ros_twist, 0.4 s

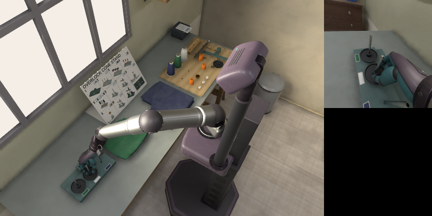R 498 488 49, -30 28 -91, 66 75 1, 8, tips 16 31 125, 15 63 126, 7 45 62, -10 43 56, -22 41 51. Base. Camera -130 773 1363, 33 -51 -79, -84 -54 1

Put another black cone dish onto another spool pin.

twist: {linear: {x: -0.001, y: 0.000, z: 0.064}, angular: {x: 0.00, y: 0.00, z: 0.00}}
gripper: {position: 0.021}
thumb: {thumb_x: -0.001, thumb_y: -0.027, thumb_z: 0.002}
index: {index_x: -0.001, index_y: 0.027, index_z: 0.001}
middle: {middle_x: 0.000, middle_y: -0.003, middle_z: 0.014}
ring: {ring_x: 0.001, ring_y: -0.005, ring_z: 0.010}
little: {little_x: 0.000, little_y: -0.002, little_z: 0.006}
cmd_vel: {linear: {x: 0.000, y: 0.000}, angular: {z: 0.000}}
